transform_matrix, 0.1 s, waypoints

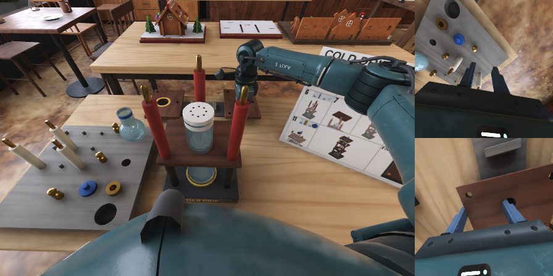R 570 -227 762, 0 1 -100, 98 -21 -1, 74. L 330 360 926, 1 1 -100, -33 94 1, 36. Base. Head -11 49. Camera 106 -15 1176, 64 -12 -76, -19 -98 0
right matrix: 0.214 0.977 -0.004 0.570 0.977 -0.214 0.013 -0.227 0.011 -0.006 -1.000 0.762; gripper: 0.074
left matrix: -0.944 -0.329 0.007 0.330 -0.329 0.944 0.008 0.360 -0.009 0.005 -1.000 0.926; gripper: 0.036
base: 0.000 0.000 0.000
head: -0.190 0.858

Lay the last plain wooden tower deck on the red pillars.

right matrix: 0.202 0.979 0.000 0.554 0.979 -0.202 0.012 -0.216 0.012 -0.002 -1.000 0.847; gripper: 0.066
left matrix: -0.942 -0.335 0.007 0.330 -0.335 0.942 0.003 0.359 -0.007 0.001 -1.000 0.927
head: -0.187 0.855
